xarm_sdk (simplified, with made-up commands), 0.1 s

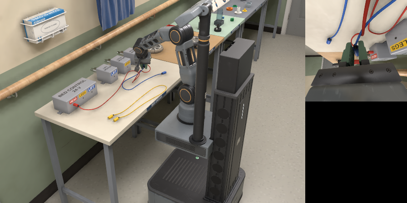R 468 -165 86, 16 -42 -89, 93 38 -1, 15. Base. Camera -597 1437 1052, 45 -71 -54, -85 -52 -2
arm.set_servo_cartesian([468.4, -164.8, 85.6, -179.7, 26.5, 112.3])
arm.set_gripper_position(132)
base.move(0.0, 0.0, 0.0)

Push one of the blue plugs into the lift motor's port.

arm.set_servo_cartesian([480.6, -130.5, 86.5, -179.9, 27.5, 124.7])
arm.set_gripper_position(3)
